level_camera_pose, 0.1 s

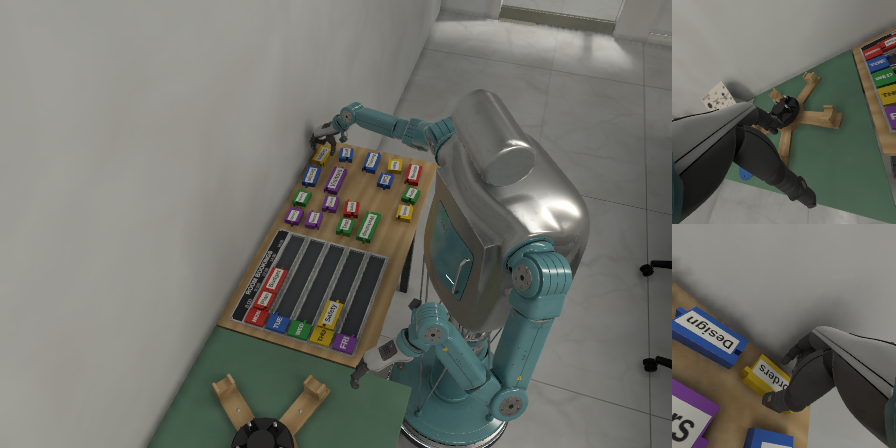R -71 1404 1618, -4 100 1, -92 -4 38, 34, tips 15 13 124, 15 81 125, 6 43 74. L 81 1223 616, 0 100 0, 96 0 29, 96, tips 15 12 123, 21 -106 124, 4 -106 125. Base. Camera 1450, -1 75 66, 100 2 0
R482851655496600501408496538034t500500500i500500500m500500500 L520806404500600500596500529096t500500500i500500500m500500500 B500500500

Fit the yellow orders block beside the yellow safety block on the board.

R482852657497600502408496538034m500500499
